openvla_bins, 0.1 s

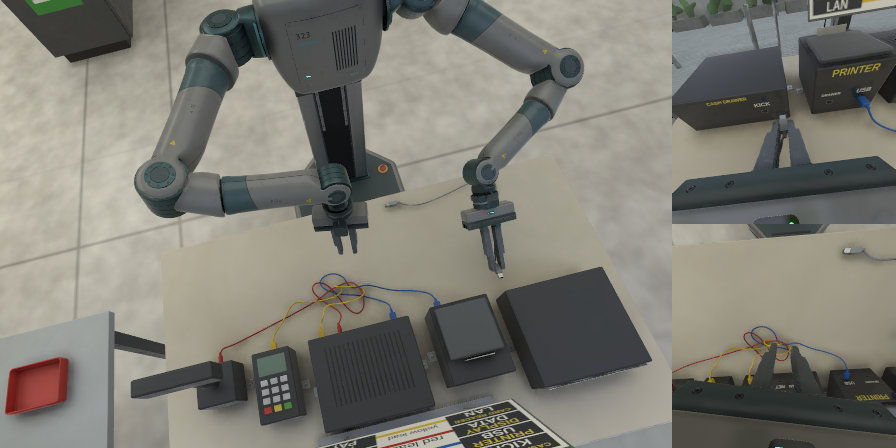R 31 64 1068, 14 57 81, 99 -7 -12, 26. L 437 112 1098, 24 96 18, -97 24 0, 14. Base. Camera 2010, -10 -40 -91

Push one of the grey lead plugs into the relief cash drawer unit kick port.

128 128 128 128 128 128 52 136 131 130 128 129 128 0 128 128 128
